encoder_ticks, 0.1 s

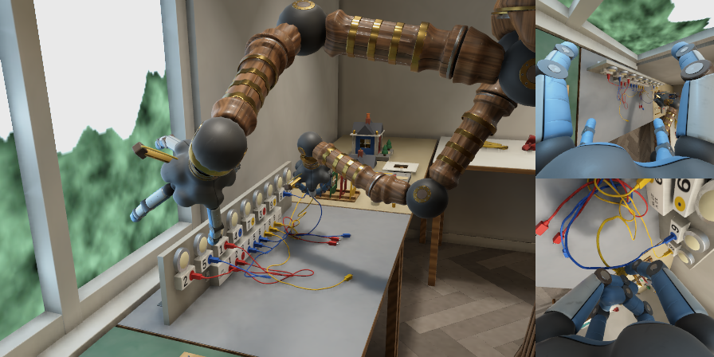R joints -48 33 66 96 -62 -83 50, 701 -394 170, 15 -62 -77, 17 -75 64, 0, tips 0 18 151, 14 -1 177, 0 -25 109, -13 0 176. L joints -5 103 112 104 -61 -114 57, 704 455 438, 61 -61 -51, 56 -13 82, 195, tips 0 110 179, 110 0 179, 0 -110 179, -110 0 179. Torso joints 424. Base. Camera 186 1275 747, 37 -88 -29, -93 -38 -3
1498,2419,2793,3146,1345,1106,2614,0,0,18,151,14,-1,177,0,-25,109,-13,0,176,1994,3220,3317,3234,1352,754,2700,195,0,110,179,110,0,179,0,-110,179,-110,0,179,424,0,0,2048

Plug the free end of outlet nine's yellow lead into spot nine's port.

1494,2412,2793,3152,1354,1110,2605,0,0,22,147,-4,0,166,0,-26,114,4,0,166,1994,3220,3317,3235,1352,754,2700,195,0,110,179,110,0,179,0,-110,179,-110,0,179,423,0,0,2048
